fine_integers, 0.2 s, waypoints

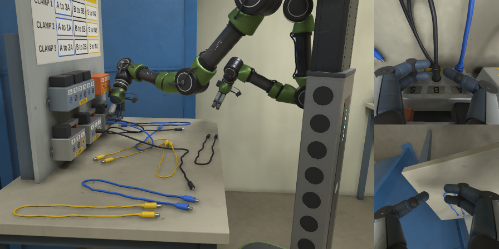R 432 -184 82, 36 13 -92, -34 94 0, 26, tips 0 -22 129, 12 21 131, -12 21 131. L 684 261 64, 17 7 -98, -39 92 0, 21, tips 0 19 129, 12 -19 130, -12 -19 130. Base. Camera -321 1254 405, 52 -82 -25, -84 -54 1
43202,-18417,8166,-4730,27081,979,2583,0,-2221,12918,1151,2072,13064,-1152,2072,13064,68380,26067,6371,-5820,29025,582,2105,0,1941,12884,1152,-1891,13036,-1152,-1857,13038,0,0,0

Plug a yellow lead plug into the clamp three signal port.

43240,-18401,8152,-4731,27087,970,2632,0,-2240,12926,1151,2145,13074,-1152,2145,13074,68362,26056,6429,-5853,29016,589,2232,0,2097,12921,1151,-1922,13019,-1152,-1899,13095,11,5,0
